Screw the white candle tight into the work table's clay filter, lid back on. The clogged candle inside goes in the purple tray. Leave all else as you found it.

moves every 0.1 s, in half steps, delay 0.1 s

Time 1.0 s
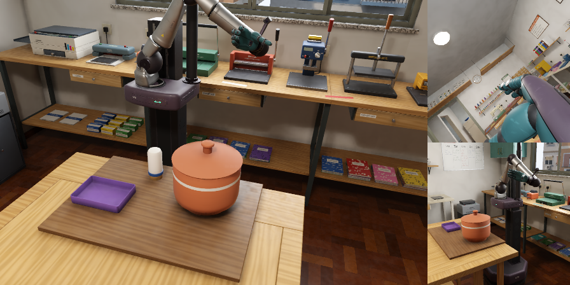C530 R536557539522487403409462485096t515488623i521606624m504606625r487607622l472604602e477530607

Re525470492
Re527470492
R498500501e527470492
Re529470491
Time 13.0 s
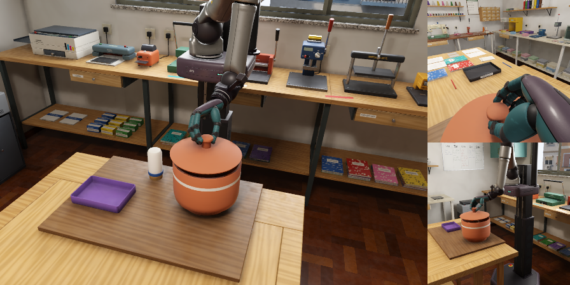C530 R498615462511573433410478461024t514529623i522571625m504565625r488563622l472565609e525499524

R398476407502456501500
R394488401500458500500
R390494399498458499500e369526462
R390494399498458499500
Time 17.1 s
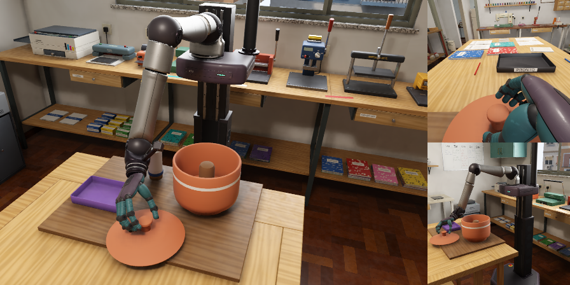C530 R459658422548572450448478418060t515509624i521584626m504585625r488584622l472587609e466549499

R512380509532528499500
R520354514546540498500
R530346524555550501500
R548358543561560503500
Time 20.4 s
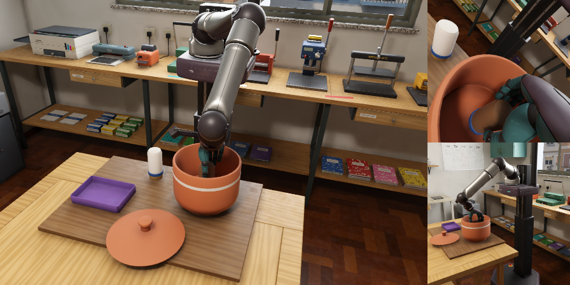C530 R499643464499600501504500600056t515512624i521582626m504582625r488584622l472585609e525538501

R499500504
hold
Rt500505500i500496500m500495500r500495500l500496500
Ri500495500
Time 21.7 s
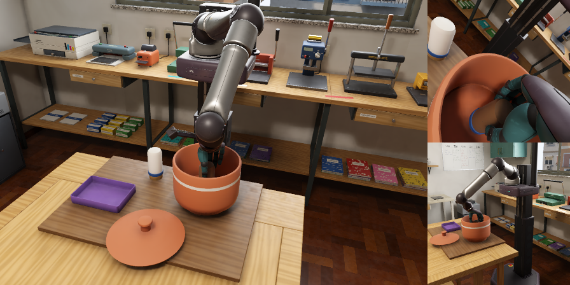C530 R499644464500600501506499600042t515519624i521576625m504578625r488572622l472575609e525539501

R499500504498450499500t502531491i500480496
R499500502499428502500m501489497
R499500502499402502500
R500500500499378502500t496531490
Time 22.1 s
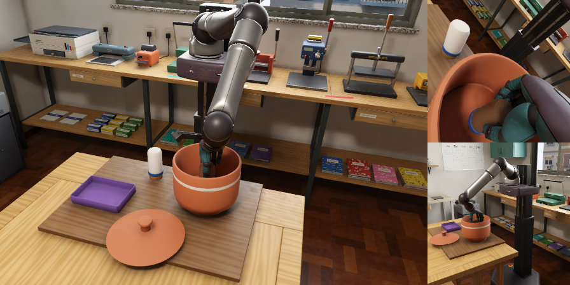C530 R499644464500600500483500598041t520520624i521576625m503576625r488571622l472572609e529538503

R500500500500364500500
R500498500500358500500t495531490
R501498503500356500500
R503498503499356502500
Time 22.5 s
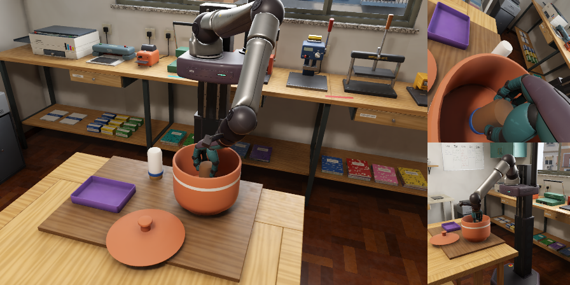C530 R499644464501600500422501563042t516519624i522575625m503577625r488570622l472572609e542533511

R502498505499356502500
R502498505499356502500
R502498507499356502500
R500498506499356502500
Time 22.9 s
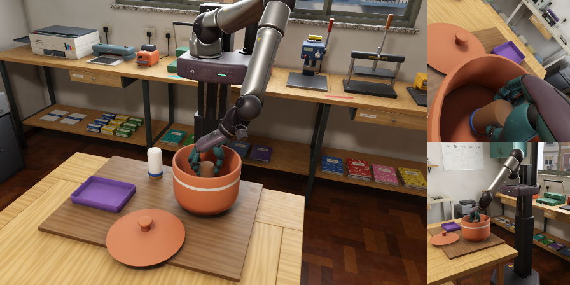C530 R500644463500600500401500485042t514519624i522574625m503577625r488570622l472572609e550524522

R499498508500358500500t502533490i498484496m501490498
R499498508500358500500e507520494
R497498509500358500500e498538476
R497498509500358500500e483552455
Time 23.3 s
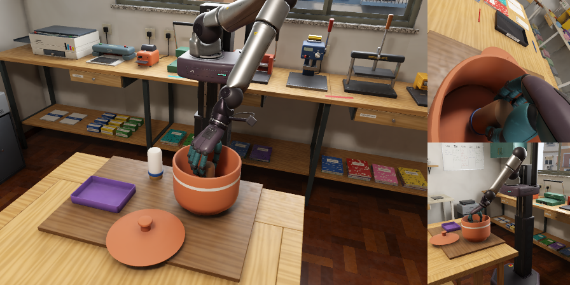C530 R501644464500600500444500417042t515518624i521574625m504576625r488570622l472572609e552522525

R495498509500358500500e461554439
R495498509499358497500e444554428
R493498506499358497500e432556426
R492498505499356497500e428554430
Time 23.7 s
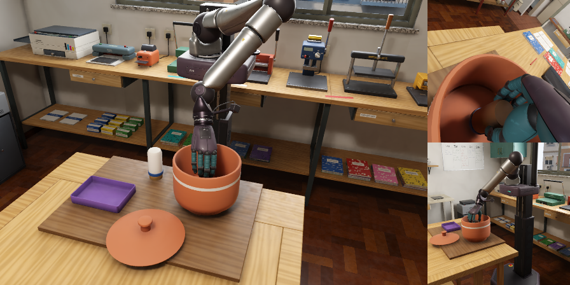C530 R501644465499600500522501402042t515518624i521574625m504576625r488570622l472572609e548530517

R492498505501356498500e431560438
R492498504501356498500e442558451
R490498503501358498500
R491498501501358498500
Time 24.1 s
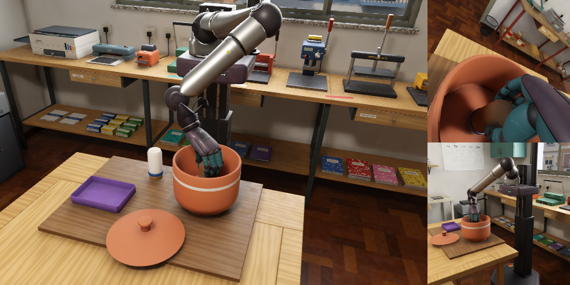C530 R500644466499600500586501450042t515519624i521574625m504576625r488570622l472572609e538540507

R492498499501358498500e471564474
R492498499503358499500e487566484
R494498498502356501500e500556494
R496498499500356500500e503536497
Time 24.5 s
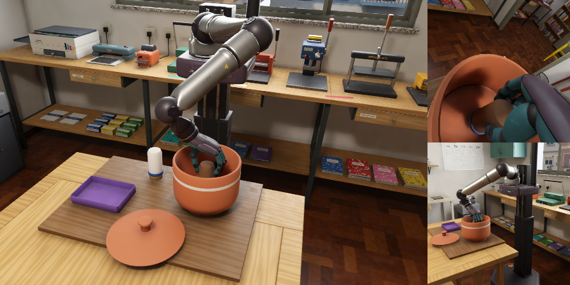C530 R499643466500600500596500528042t515519624i521575625m504577625r488570622l472572609e533549502

R497498497500356500500
R497498497500358500500
R499498497500358500500
R501498498500356500500
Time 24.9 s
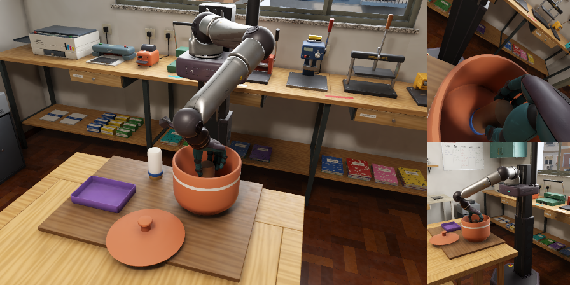C530 R498643465500600500545500589042t515519624i521575625m504577625r488571622l472572609e536555503

R503498497502356501500
R503498499502356501500
R504498500499356502500e607516587
R504498501499356502500
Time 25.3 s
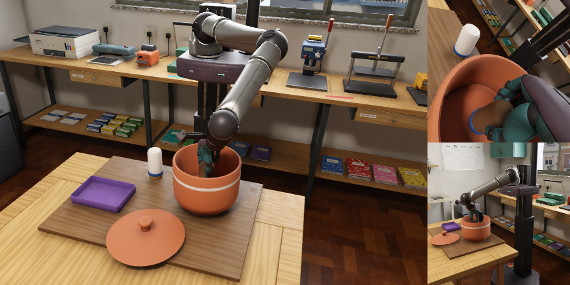C530 R499643464500600500465500594042t515519624i521575625m504577625r488570622l472572609e549558511

R504498501499356502500
R503498503499356502500
R503498503499356502500
R504498506499358502500
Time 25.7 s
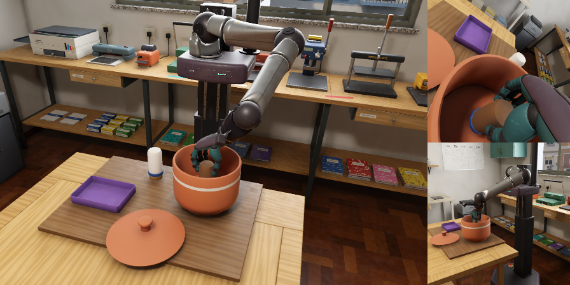C530 R499643463501600500408501538042t515519624i521575625m504577625r488570622l472572609e565557528

R502498505499362502500
R502500507499368502500
R499498508499398502500
R499498508497438501500
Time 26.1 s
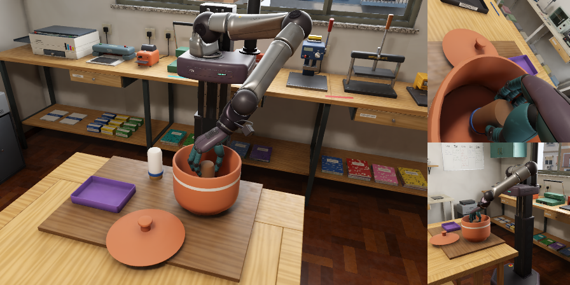C530 R500643463501600501408501461042t515519624i521575625m504577625r488570622l472572609e569543536

R498498506
hold
hold
hold
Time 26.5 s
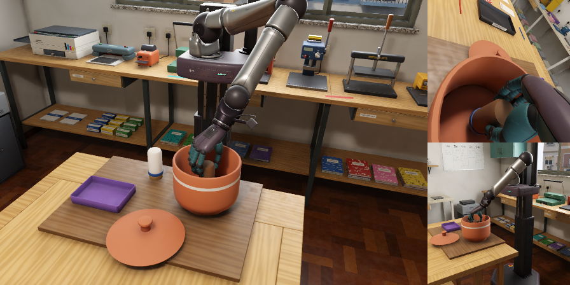C530 R501643464500600500422500437042t516519624i521575625m504577625r488570622l472572609e562530532

Rt499523494i499487497m501492498
Rt499507499i500496499m500498499
Rt500499500i500501500m500501500r500501500l500501500
Rt500497500i500503500m500503500r500504500l500504500
Rt500494500i500505500m500505500r500507500l500507500
Rt499493500i499506500m500506500r500510500l500509500
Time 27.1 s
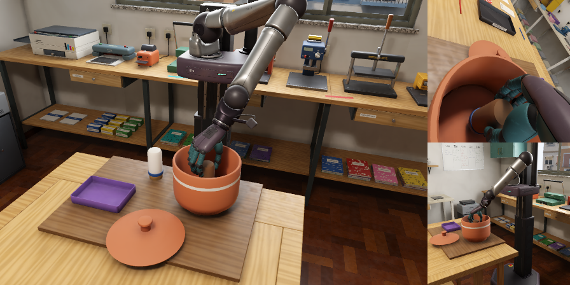C530 R500643464500600500422500437048t516516624i522578625m504579625r488573622l472574610e562530531

Rt499496500i499502500m500501500l500507500
Rt499499500l500505500
R497500501500508500500t499501500i500499500
R496500500500542500500
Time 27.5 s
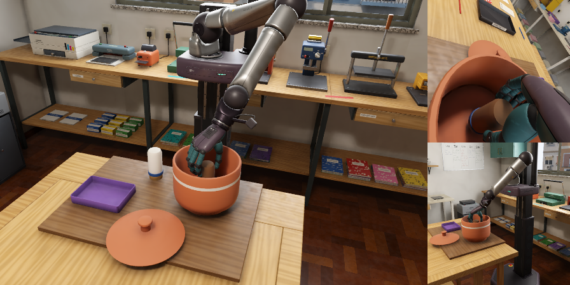C530 R500643464500600500422500438055t515511624i521581625m504582625r488582622l472583610e561530531

R496500499500578500500t500501500
R499498497500610500500
R499496497499628502500
R494496500499638502500
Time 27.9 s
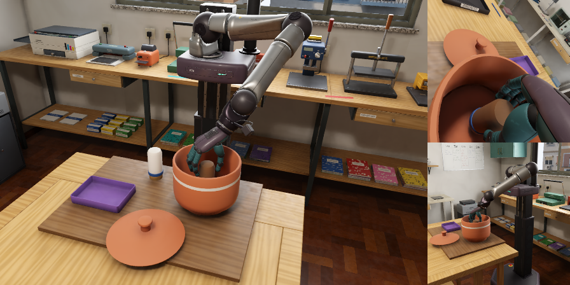C530 R500644464501600500403501477054t515512624i521581625m504582625r488582622l472584610e570548537

R490496503501642503500
R492498505502642501500
R492498505502642501500
R493498506501642498500
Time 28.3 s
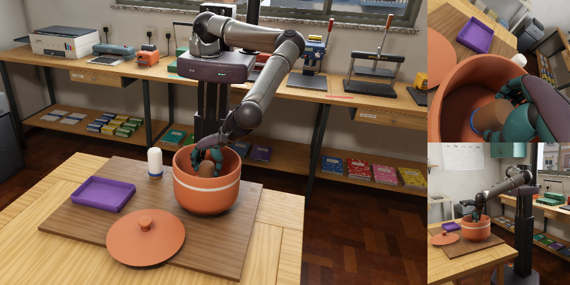C530 R499644464500600499416500554054t515512624i521581625m504582625r488582622l472584610e564560527

R493496506501642498500
R495496507501642498500
R496496505501642498500
R496496505501642498500
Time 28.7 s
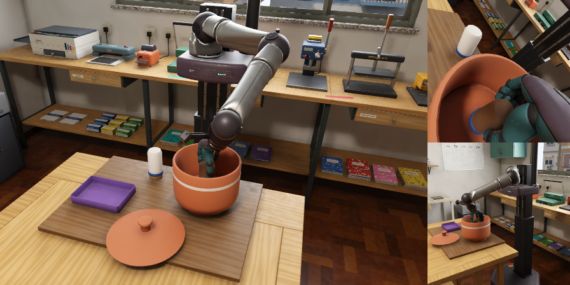C530 R499644464499600500482500598054t515512624i521581625m504582625r488582622l472584610e548560511

R498496506499644497500
R498496506499644497500e439466469
R500496504499644497500
R500496504499644497500
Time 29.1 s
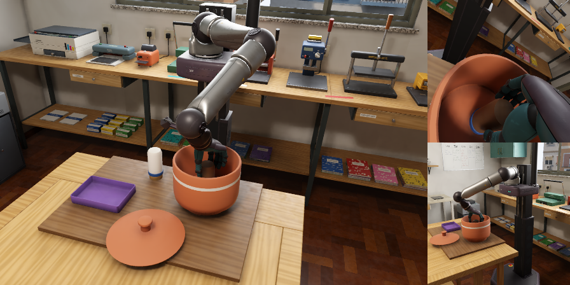C530 R499644465499600500559501581054t515512624i521581625m504582625r488582622l472584610e536556503

R501496503499644497500
R501496503499644497500e498446506
R501498503498642499500
R503498503498642499500
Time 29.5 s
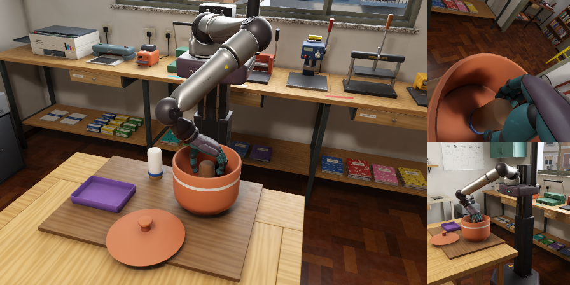C530 R499643465500600501599500511054t515512624i521581625m504582625r488582622l472584610e532547502

R503498503498642499500
R501498503498642499500e549442542
R501498503500640500500
R499498502499640502500e569450562
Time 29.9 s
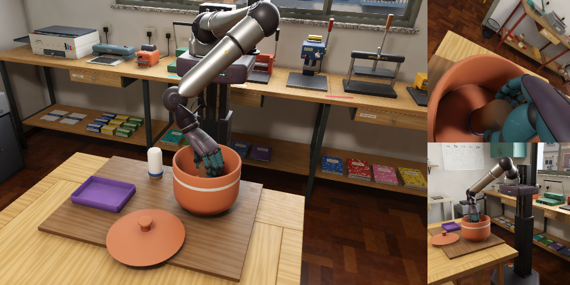C530 R500643465500600500576500435054t515512624i521581625m504582625r488582622l472584610e537537507

R500498500499642502500
R499498502499642502500e572452576
R499498502499642502500
R497498501499642502500
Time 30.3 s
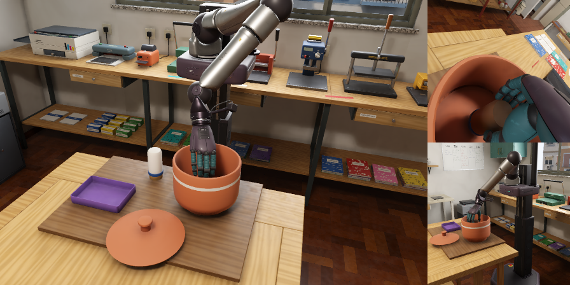C530 R500643464501600500505500400054t515512624i521581625m504582625r488582622l472584610e547529517

R498498499499642502500
R498498499499642502500
R500498500502640501500e498488506
R501498503502640501500t500501500e488506485
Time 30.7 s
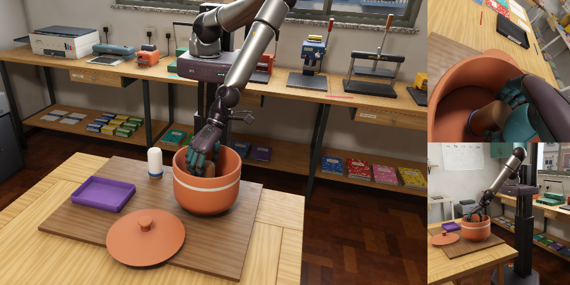C530 R499643464500600499430500428055t515512624i521581625m504582625r488582622l472584610e552522525

R499498502502642501500
R497498501502642501500
R499498502502642501500
R499498502503640499500
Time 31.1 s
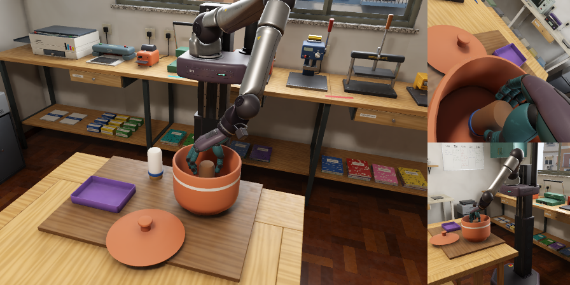C530 R499643464500600499400500502054t515512624i521581625m504582625r488582622l472584610e550524522

R497498503503640499500
R495498502503640499500
R495498502501642498500
R497496503501642498500
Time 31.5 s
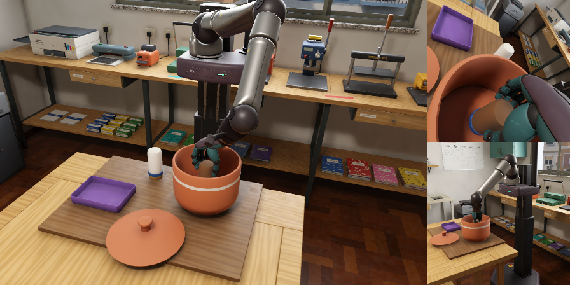C530 R499644464499600499433500574054t515512624i521581625m504582625r488582622l472584610e542533511

R496496505501640498500
R497496503501608498500
R497496501501564498500
hold
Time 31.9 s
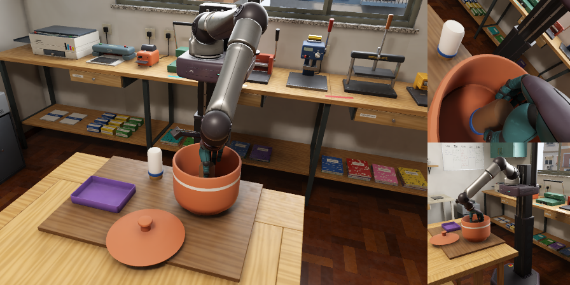C530 R499643464499600500500500600054t515512624i521581625m504582625r488582622l472584610e528538502

R499498502
hold
hold
hold
Rt500502500i500498500m500497500r500498500l500499500
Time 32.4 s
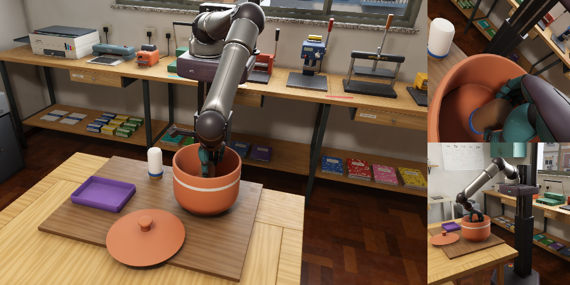C530 R499643464500600500506500600054t515512624i521581625m504582625r488582622l472584610e525538501

Rt500505500i500495500m500495500r500495500l500496500
Ri500495500m500495500
Rt500504500i500495500m500498500r500495499l500497500
Rt500504500i501500500m501500500r500494499l500497500
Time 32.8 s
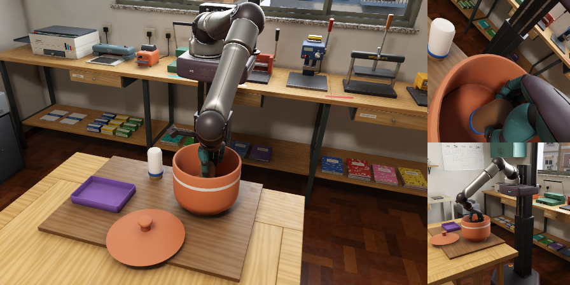C530 R499643464500600500506500600046t515516624i521578625m504578626r488577622l472580610e525538501

Rt501507499i500496499m501497499l500494500
Rt501519496i500489498m500493498
Rt502529492i499483496m500489497
R497498503500498500500t503530491i499482496
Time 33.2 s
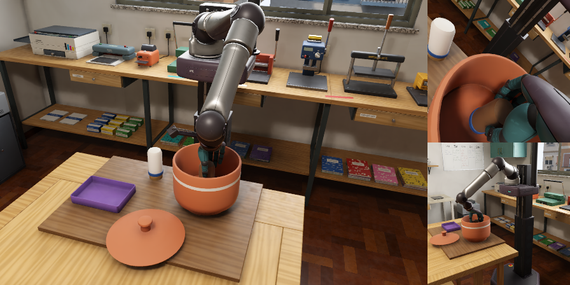C530 R499643464500600500506500600043t515519624i521577625m504578625r488572621l472574610e525538501

R497498503500468500500t503531491i499481496m501488497r500498500l500498500
R497496503500424500500t503530491
R499496502500386500500
R500496500500366500500
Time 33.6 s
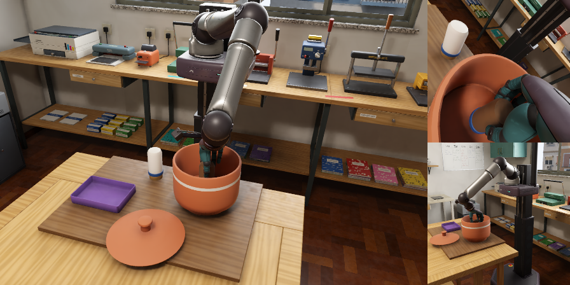C530 R499643464500600500482500598042t515520624i521576625m504578625r488570621l472572610e528538502

R500496500500360500500
R500496500499358502500
R499496502499358502500
R499496502501358503500
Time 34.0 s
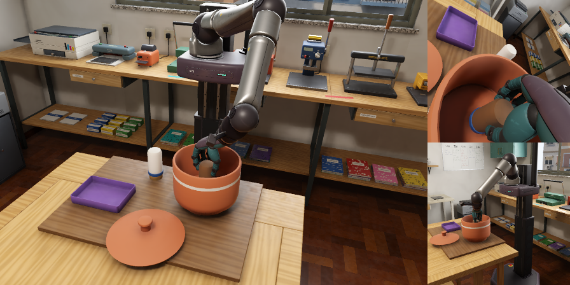C530 R499643464501600499417501555042t515519624i521576625m504577625r488570621l472572610e541532511

R499496502501358503500
R501496503499358502500
R500496504497358501500t503533491i499483497m500490498
R500496504497358501500
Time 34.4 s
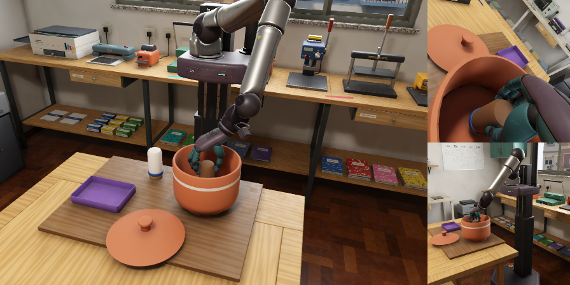C530 R500643464500600500403500477042t515518624i521575625m504576625r488570621l472572610e550524522

R500498504500358500500
R498498506500360500500e506516496
R498498506498360499500
R498498506498360499500
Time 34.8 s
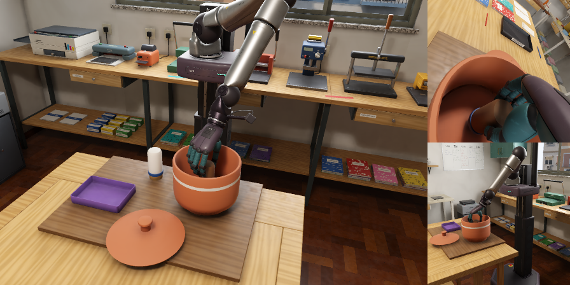C530 R500643464499600501451500413042t517518625i521575625m503575625r488570621l472572610e552521525

R498498506499360497500e463550439
R496498505499358497500t500533490i500483496
R494498504499358497500e434552426
R494498504499358497500
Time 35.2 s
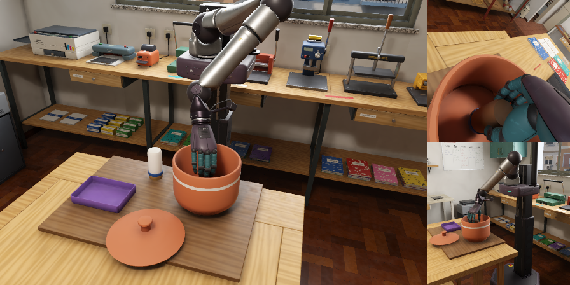C530 R500643465499600500530501405042t516519625i521575626m503576626r488570621l472572610e548529517

R494498504501360498500e435558440
R492498504501360498500
R493498502501358498500e451560458
R491498501501358498500
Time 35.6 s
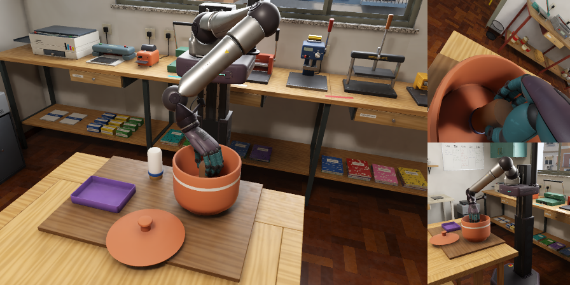C530 R500643466499600500590501456042t515519624i521575626m503576626r488570621l472572610e537538507

R492498499501358498500
R492498499501358498500e485560484
R494498500501358498500e499564491
R494498498500360500500e504546495
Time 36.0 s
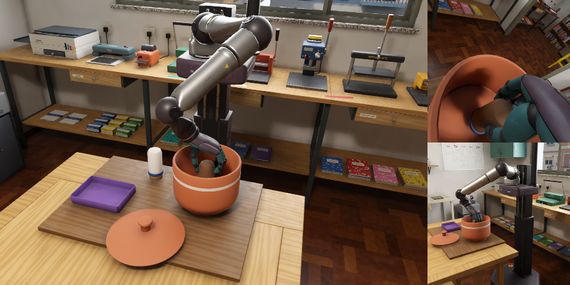C530 R499643465500600500593500536042t515519624i521575626m503577626r488570621l472572610e532547502

R496498499500360500500e516530504
R496498499500360500500
R497498497500358500500
R499498497502358501500
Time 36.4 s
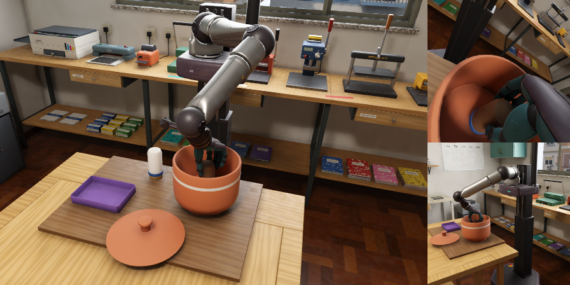C530 R499643465500600500538500592042t514519624i521575626m503577626r488570621l472572610e535553503

R499498497499358502500
R501498498499358502500e598518569
R500498500499358502500
R500498500499358502500e604512592
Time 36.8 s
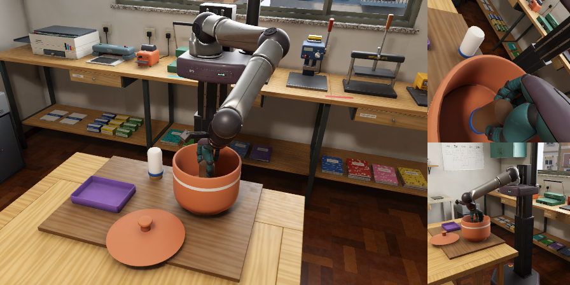C530 R499643464500600500458501591042t514519624i521575626m503577626r488570621l472572610e548556511

R500498500499358502500
R502498501499358502500
R501498503499358502500
R501498503499358502500
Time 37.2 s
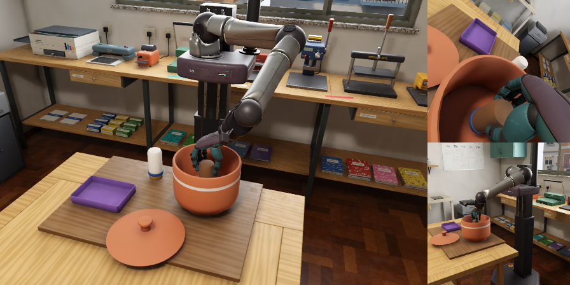C530 R500643463501600500405501532042t514519624i521575625m503577626r488570621l472572610e564556527

R500498504497362501500
R498500506498366499500
R498498506497392501500
R497498503497432501500
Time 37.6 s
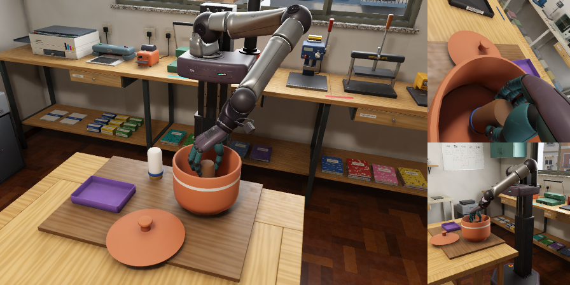C530 R500643464501600501411502455042t515519624i521575625m503576626r488570621l472572610e568542535

R497498503
hold
hold
hold
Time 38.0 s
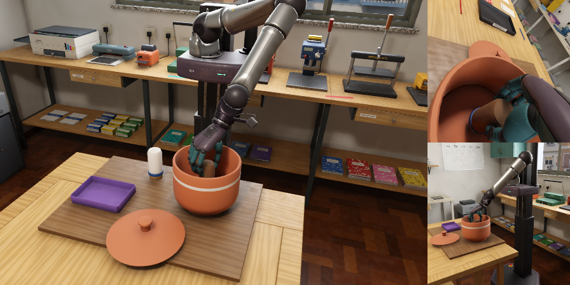C530 R500643464500600501423500437042t515519624i522575625m503576626r488570621l472572610e561529531

R496498500498502499500t501525494i499487497m501492498
Rt500509499i500495500m500497500
Rt500499500i500501500m500501500r500501500l500501500
Rt500497500i500503500m500503500r500504500l500504500
Rt500496500i500505500m500505500r500506500l500506500
Rt500494500i500506500m500506500r500509500l500509500
Ri500503500m500502500r500507500l500507500
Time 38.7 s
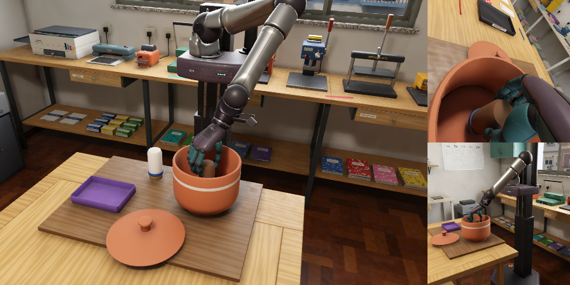C530 R500642464500600500422500437050t515514625i521578626m503580626r488574621l472576610e561529531

R499500504t500499500r500505500
R499500504500508500500
R497500503500540500500t500502500
R497498501500578500500i499499500e571630545
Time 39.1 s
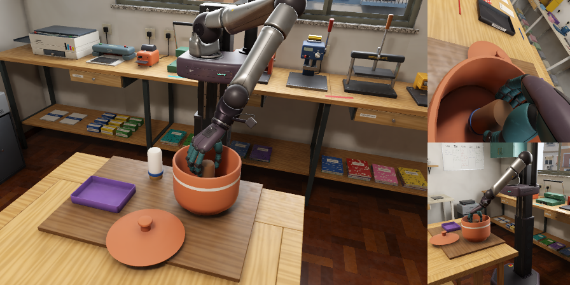C530 R500643464500600500422500438056t515511625i522582626m503582626r488581621l472583610e561529531

R498498499500610500500
R498496499499628502500
R494498500499638502500
R490498503501642503500
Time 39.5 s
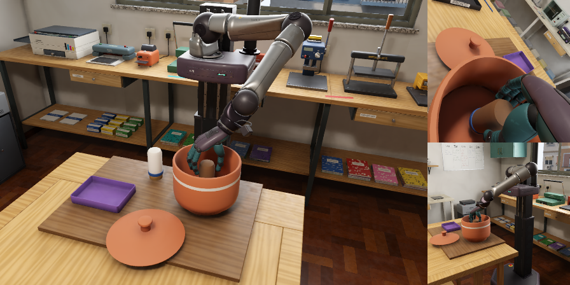C530 R500643463501600500401501486054t515512625i521581626m503582626r488581621l472583610e570550536

R492498504502644501500
R492498505503642499500
R493498506501642498500
R493496506501642498500
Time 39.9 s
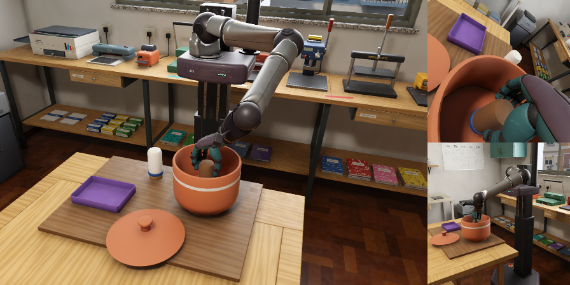C530 R499643463499600499422500562054t515512625i521581626m503582626r488581621l472583610e560559522

R495496507501642498500
R495496507501642498500
R498496506501644498500
R498496506499644497500
